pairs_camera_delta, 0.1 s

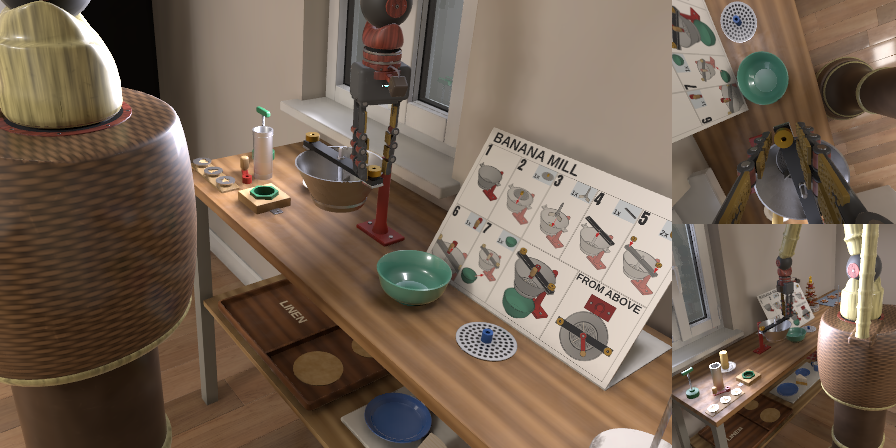R 68 -107 1126, -4 87 48, -95 12 -30, 37. Base. Camera 665, 5 -88 -48

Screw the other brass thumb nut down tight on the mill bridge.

position x=-1 y=+0 z=+1 rotation rx=+0.9 ry=-25.1 rz=-13.4 | base forward=+0 left=+0 turn_left=+0.0
